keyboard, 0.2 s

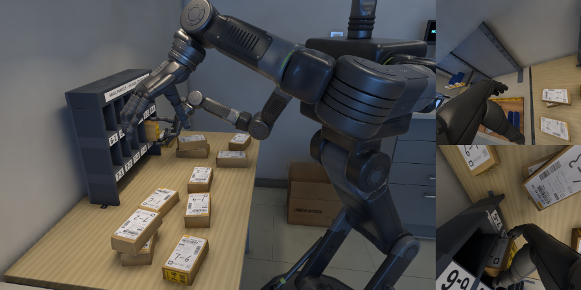R -281 451 1215, -90 6 -42, 5 100 2, 94, tips 15 -8 124, 24 100 125, 6 100 125, -10 41 59, -22 40 53. L -128 210 584, 0 100 0, 94 0 33, 96, tips 15 12 123, 21 -106 124, 4 -106 125, -13 -107 122, -28 -104 102. Base. Camera 1412, -1 40 92, 100 3 0

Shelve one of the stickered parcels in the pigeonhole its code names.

R> d25 r1 i2 q1 z2 thumb 0 -1 0 index 0 3 -1
